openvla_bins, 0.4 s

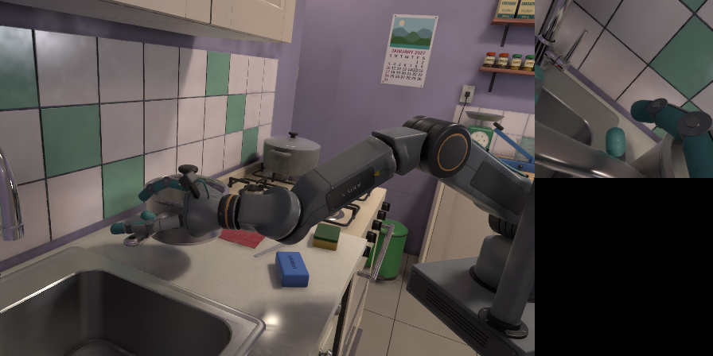R -219 51 664, -97 -5 24, 24 -39 89, 62, tips 0 -81 147, 14 8 147, -20 3 147. Camera 456, 10 -95 -30

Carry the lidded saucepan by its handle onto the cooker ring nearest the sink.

173 118 176 130 117 124 85 128 128 128 128 128 128 128 128 128
